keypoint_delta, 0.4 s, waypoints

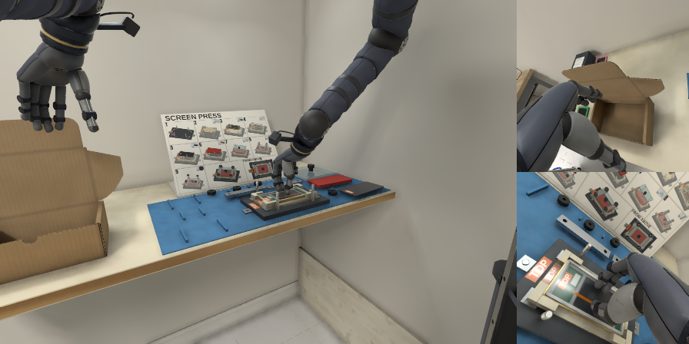R 69 254 718, -1 100 1, -47 -2 88, 18, tips 15 30 124, 24 64 125, 6 64 125, -10 40 66, -22 39 60. L -341 34 474, 0 100 0, 90 0 -44, 96, tips 15 12 123, 21 -106 124, 4 -106 125, -13 -107 122, -28 -104 102. Camera 301, -1 27 96, 100 3 0

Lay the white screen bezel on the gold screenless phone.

R503508496t500499500i500500500r500500500l500500500 L500500500
